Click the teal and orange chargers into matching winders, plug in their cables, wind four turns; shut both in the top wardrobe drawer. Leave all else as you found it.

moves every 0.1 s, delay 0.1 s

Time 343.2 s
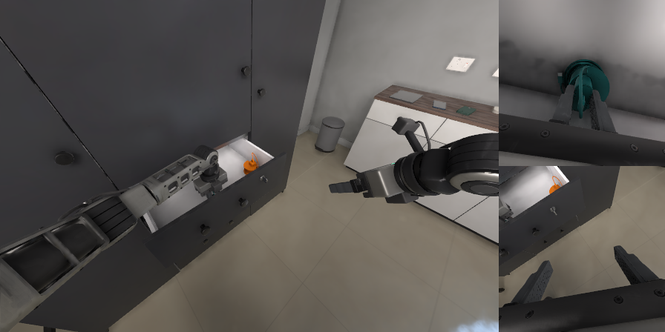C542 R564582319479579558594500534094e631530243 L469644354500600500573500569024e434581291 E506542

L494500501500507500500
L489500502500511500500
L486500503500515500500
L484500504500517500500
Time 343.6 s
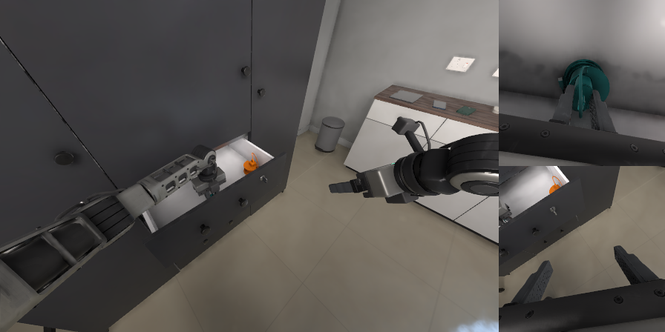C542 R564582319479579558594500534094e631530243 L466644354500600500579500561024e432580291 E506542

L484500503500517500500
L482499499500517500500
L480499494500516500500
L478500490500515500500
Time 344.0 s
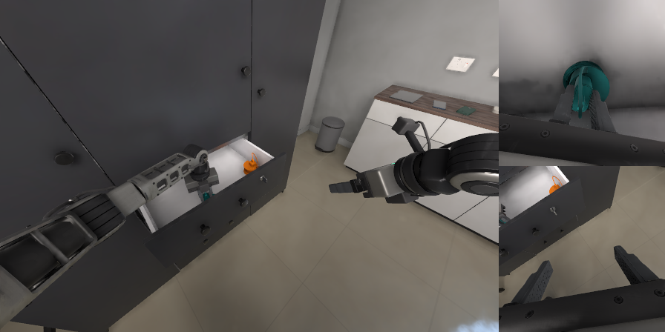C542 R564582319479579558594500534094e631530243 L459644355500600500592500539024e427578291 E506542

L477500487500514500500
L477499486500514500500
L477499485499514500500
L476499486499514500500
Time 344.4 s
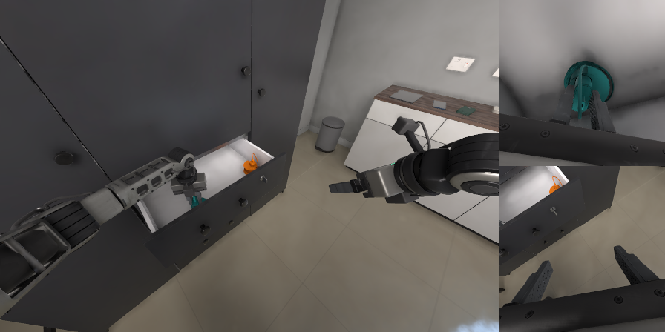C542 R564582319479579558594500534094e631530243 L451644350500600500598500521024e417578286 E506542

L477500485500514500500
L478500486500513500500
L479499486500512500500
L481499489500510500500
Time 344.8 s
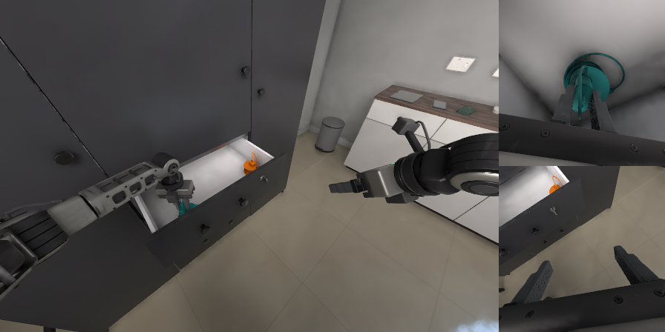C542 R564582319479579558594500534094e632530243 L439644343500600500600500497024e407577280 E506542

L485500490500507500500
L487499490500505500500
L488499491500504500500
L492500494
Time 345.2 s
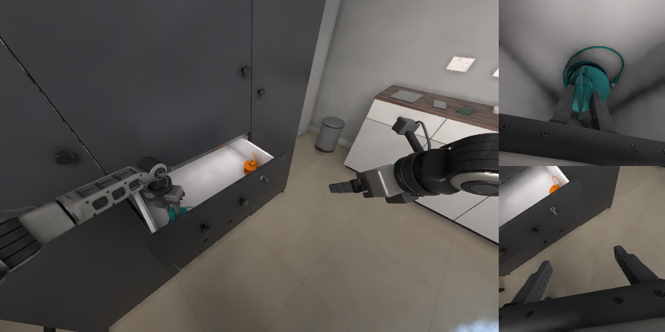C542 R564582319479579558594500534094e631530243 L432644338500600500599500485024e401575275 E506542

hold
hold
L500499500
L500499500
